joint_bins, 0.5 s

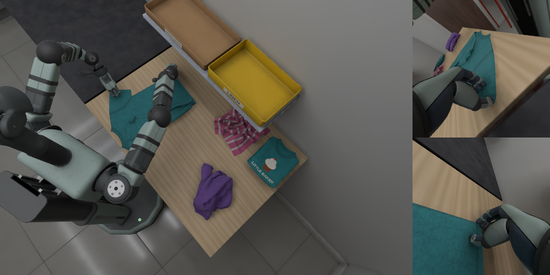R joints 100 -3 47 45 25 -17 -55, 686 11 834, 5 0 -100, 82 58 4, 26, tips 12 20 104, 17 59 105, 4 59 105, -10 59 102. L joints 123 6 -25 95 -65 -39 -91, 430 211 834, -1 -3 -100, 32 95 -3, 26, tips 13 -20 104, 18 -59 105, 3 -59 105, -10 -58 102. Torso joints 651. Base. Camera 119 -484 1963, 30 12 -95, 52 -85 6

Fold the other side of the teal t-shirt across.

133 136 130 146 128 137 129 0 130 154 119 127 112 123 128 119 125 128 125 128 129 125 128 132 129 131 127 0 131 104 119 127 144 123 128 136 126 128 132 128 128 128 128 128
